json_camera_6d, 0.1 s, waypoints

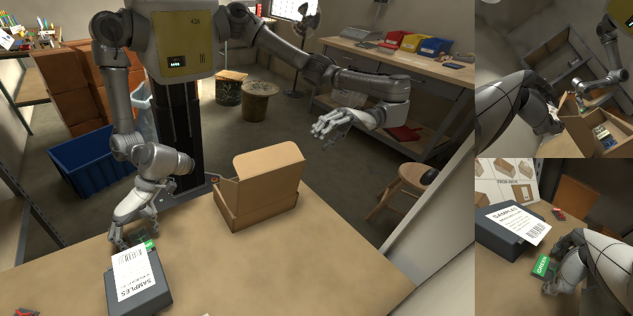R -269 222 641, 9 87 48, -82 34 -46, 66, tips 12 10 134, 25 92 136, 7 92 135, -11 93 131. L 239 -54 661, -71 67 19, 60 44 67, 55, tips 13 -15 134, 25 -87 135, 6 -86 135, -12 -88 131. Base. Camera 618, 3 -78 -63
{"right": {"position": [-0.269, 0.222, 0.641], "rotation": [0.564, 0.348, -0.749, -0.820, 0.338, -0.461], "gripper": 0.066, "thumb": [0.012, 0.010, 0.134], "index": [0.025, 0.092, 0.136], "middle": [0.007, 0.092, 0.135], "ring": [-0.011, 0.093, 0.131]}, "left": {"position": [0.239, -0.054, 0.661], "rotation": [-0.365, -0.593, 0.718, 0.597, 0.443, 0.669], "gripper": 0.055, "thumb": [0.013, -0.015, 0.134], "index": [0.025, -0.087, 0.135], "middle": [0.006, -0.086, 0.135], "ring": [-0.012, -0.088, 0.131]}, "base": [0.000, 0.000, 0.000]}

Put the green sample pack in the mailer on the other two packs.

{"right": {"position": [-0.270, 0.233, 0.652], "rotation": [0.566, 0.345, -0.748, -0.819, 0.340, -0.462], "gripper": 0.065, "thumb": [0.012, 0.010, 0.134], "index": [0.025, 0.092, 0.136], "middle": [0.007, 0.092, 0.135], "ring": [-0.011, 0.092, 0.132]}, "left": {"position": [0.239, -0.055, 0.662], "rotation": [-0.368, -0.590, 0.719, 0.599, 0.442, 0.668], "gripper": 0.055, "thumb": [0.013, -0.015, 0.134], "index": [0.025, -0.088, 0.135], "middle": [0.006, -0.087, 0.135], "ring": [-0.012, -0.088, 0.131]}, "base": [0.000, 0.000, 0.000]}
